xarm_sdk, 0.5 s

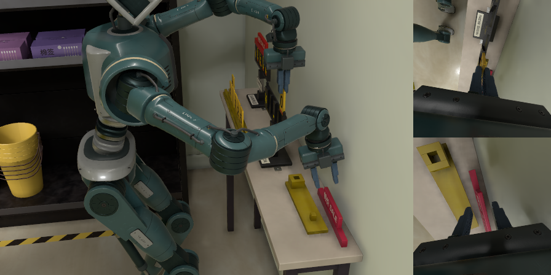R 554 -287 878, 24 -1 -97, 97 -5 24, 41. L 473 -84 1078, 1 0 -100, 100 0 1, 5. Base. Camera 112 -1372 1674, 9 86 -50, 99 -12 -3
right.set_servo_cartesian([553.6, -287.2, 878.0, 166.3, -0.3, 87.3])
right.set_gripper_position(319)
left.set_servo_cartesian([473.0, -83.6, 1077.8, 179.2, -0.3, 90.1])
left.set_gripper_position(35)
base.move(0.0, 0.0, 0.0)

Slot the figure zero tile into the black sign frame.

right.set_servo_cartesian([553.7, -287.0, 877.9, 166.3, -0.3, 87.3])
left.set_servo_cartesian([474.0, -83.0, 1019.6, 179.2, -0.3, 90.1])
left.set_gripper_position(0)
base.move(0.0, 0.1, 0.0)
